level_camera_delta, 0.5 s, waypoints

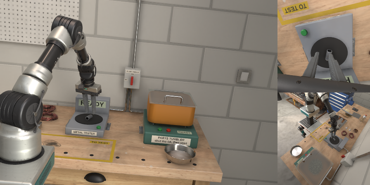R -207 588 1517, 9 96 25, -94 0 35, 32. Camera 695, 3 29 96, 100 -10 0

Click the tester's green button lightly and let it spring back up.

R559524432499500500468
